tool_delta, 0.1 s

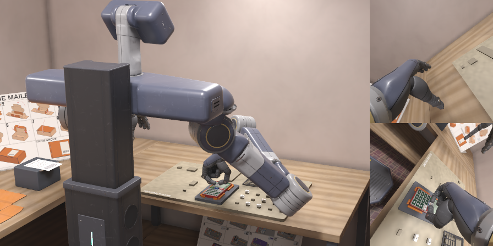R 98 715 1734, 15 99 2, -85 12 52, 2, tips 18 34 106, 19 58 108, 7 44 70, -10 41 63, -21 39 56. L -176 598 1946, 11 97 23, -43 26 -86, 96, tips 15 12 123, 21 -106 124, 4 -106 125, -13 -107 122, -28 -104 102. Base. Camera 760, 0 28 96, 100 2 0

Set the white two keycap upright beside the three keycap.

R504507502500500500498t501503499i500498499m500500500r500500500l500500500 L500500500 B500500500
